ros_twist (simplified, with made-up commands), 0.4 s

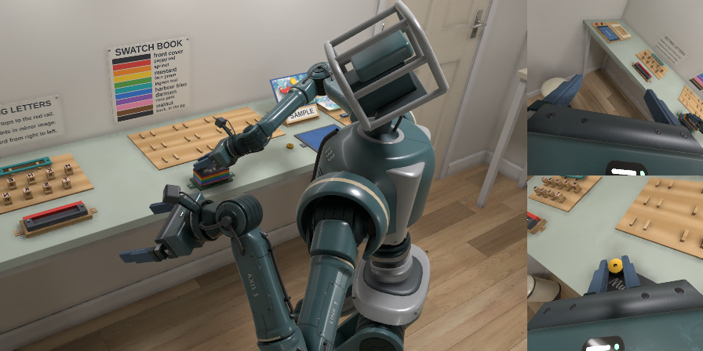R 558 -181 68, 80 7 -60, 9 -100 1, 25. L 366 429 315, 88 0 -47, 9 -98 17, 110. Base. Camera -64 1063 934, 26 -80 -54, -93 -36 7

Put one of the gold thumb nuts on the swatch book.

right_twist: {linear: {x: -0.001, y: 0.001, z: 0.012}, angular: {x: -0.01, y: -0.02, z: 0.00}}
right_gripper: {position: 0.012}
left_twist: {linear: {x: 0.000, y: 0.000, z: 0.000}, angular: {x: 0.00, y: 0.00, z: 0.00}}
left_gripper: {position: 0.110}
cmd_vel: {linear: {x: 0.000, y: 0.000}, angular: {z: 0.000}}
